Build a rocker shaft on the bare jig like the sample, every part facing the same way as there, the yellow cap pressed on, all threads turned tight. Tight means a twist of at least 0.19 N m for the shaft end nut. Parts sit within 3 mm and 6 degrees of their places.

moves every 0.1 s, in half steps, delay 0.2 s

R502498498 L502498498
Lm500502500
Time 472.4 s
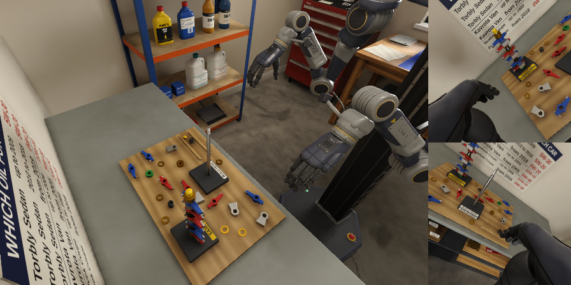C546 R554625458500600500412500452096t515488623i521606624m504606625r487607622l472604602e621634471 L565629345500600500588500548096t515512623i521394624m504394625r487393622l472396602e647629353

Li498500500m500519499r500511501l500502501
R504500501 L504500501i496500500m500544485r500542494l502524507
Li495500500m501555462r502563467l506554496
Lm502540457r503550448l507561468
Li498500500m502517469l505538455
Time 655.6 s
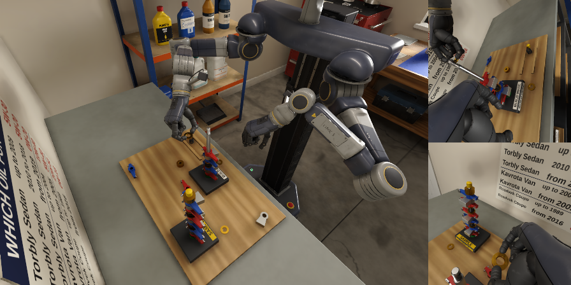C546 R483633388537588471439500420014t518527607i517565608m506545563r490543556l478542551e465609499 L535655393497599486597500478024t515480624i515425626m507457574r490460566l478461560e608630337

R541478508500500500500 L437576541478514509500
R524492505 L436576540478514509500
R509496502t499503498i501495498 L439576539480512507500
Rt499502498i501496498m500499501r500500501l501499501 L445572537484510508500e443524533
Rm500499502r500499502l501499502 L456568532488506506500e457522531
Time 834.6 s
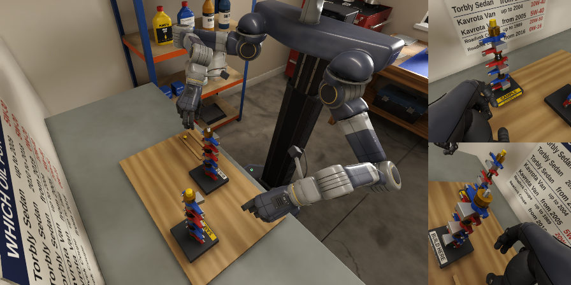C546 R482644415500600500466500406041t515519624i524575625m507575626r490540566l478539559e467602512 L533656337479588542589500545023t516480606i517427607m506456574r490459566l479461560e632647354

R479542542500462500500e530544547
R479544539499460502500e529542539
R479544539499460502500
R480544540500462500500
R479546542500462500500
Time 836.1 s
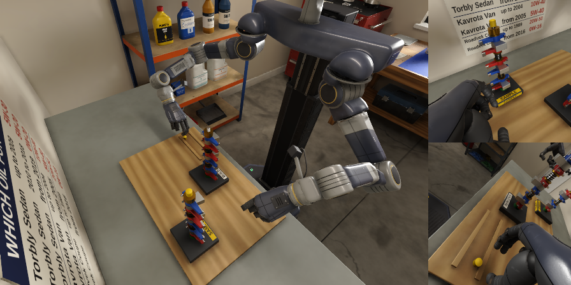C546 R463683447500600500560500420041t515519624i524575625m507575626r490540566l478539559e483630531 L533656337479588542589500545023t516480606i517427607m506456574r490459566l479461560e632647354

hold
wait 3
R501498498
hold
hold
hold
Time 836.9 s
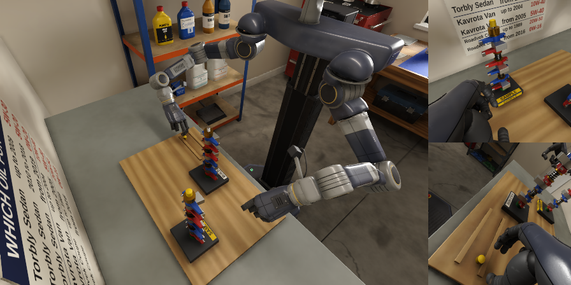C546 R463684447500600500561500421041t515519624i524575625m507575626r490540566l478539559e483630531 L533656337479588542589500545023t516480606i517427607m506456574r490459566l479461560e632647354

Rt500499500i500501500m500499499
Rt500492501i498509502m499490495
Rt500481501i496517501m498477480
Rt500474499i495524499m499472461
Rt500477498i494521497m501481457
Ri495513497m501493473
hold
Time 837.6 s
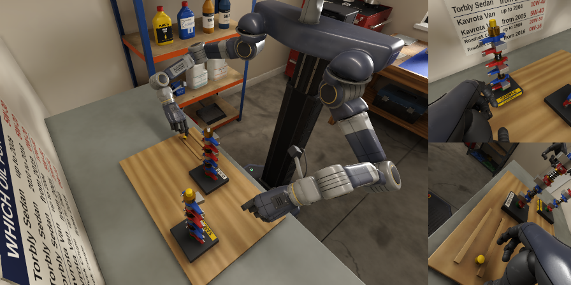C546 R463684447500600500561500421060t515497625i519597626m505547594r490540566l478539559e483630531 L533656337479588542589500545023t516480606i517427607m506456574r490459566l479461560e632647354

Rm500500496
Rm500500498
hold
Rt500509502i500496501
R503502500t500517502i500488501
R504504501t500515501i500489500
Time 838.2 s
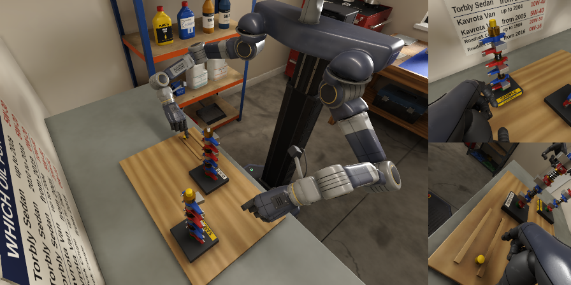C546 R463684447500600500561500421070t515488623i515603625m506544575r490540566l478539559e483630531 L533656337479588542589500545023t516480606i517427607m506456574r490459566l479461560e632647354

Rt500510500i500493499
R503502502t500508499i500492499
R506504502t500511500i500489500
R506506502t500511500i500488500
Rt500511500i500488500
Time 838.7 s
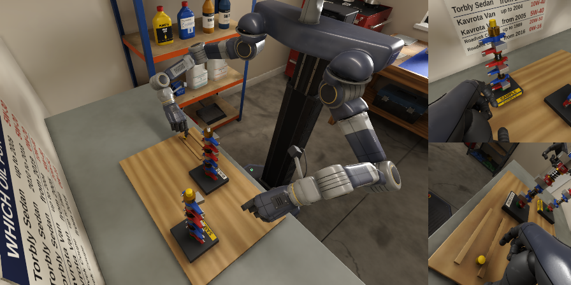C546 R464685447500600500561500421042t515508624i515586625m506544575r490540566l478539559e483631531 L533656337479588542589500545023t516480606i517427607m506456574r490459566l479461560e632647354

R504504501t500509500i500490500
R506504502t500507500i500495500
R506504502t501502500i500496500
R504504501l501500500
R504504501t500504499i500493499m500500499r500500499
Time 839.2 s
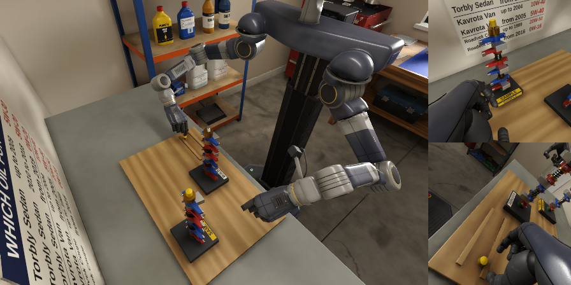C546 R464686447500600500561500421020t515523625i515571626m506544574r490540566l478539559e484631532 L533656337479588542589500545023t516480606i517427607m506456574r490459566l479461560e632647354

R504504501t500502500i500499500m500499500r500500501
R503502502m500499500
R505502504m500500501r500500501
R506504502
R504504501
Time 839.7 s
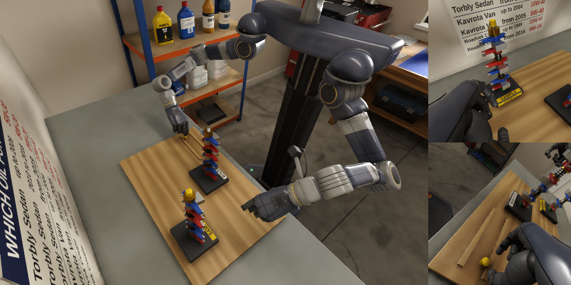C546 R465687447500600500561500421016t515525624i516568625m506543574r490540566l479539559e485632532 L533656337479588542589500545023t516480606i517427607m506456574r490459566l479461560e632647354

R503504502
R503504502
R504504501
R504504501
R506504502
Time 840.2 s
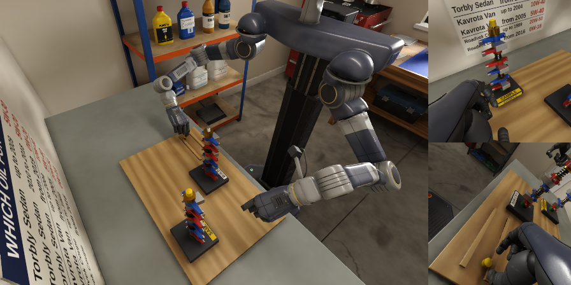C546 R466689448500600500561500421017t515524625i516569626m506543575r490540566l479539559e485633532 L533656337479588542589500545023t516480606i517427607m506456574r490459566l479461560e632647354

R506504502
R503506502
R503516502
R502528501
R502526501
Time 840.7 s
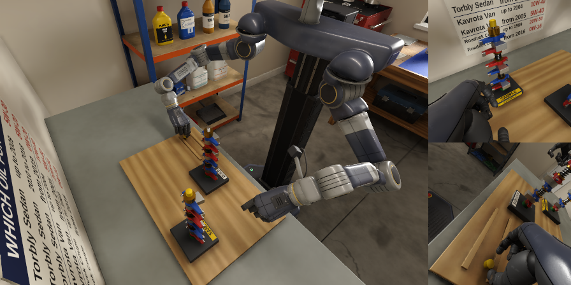C546 R467691448500600500561500421017t515524625i516569626m506543575r490540566l479539559e486634532 L533656337479588542589500545023t516480606i517427607m506456574r490459566l479461560e632647354

R502518501
R502508501
hold
hold
Rt500506500i500495500
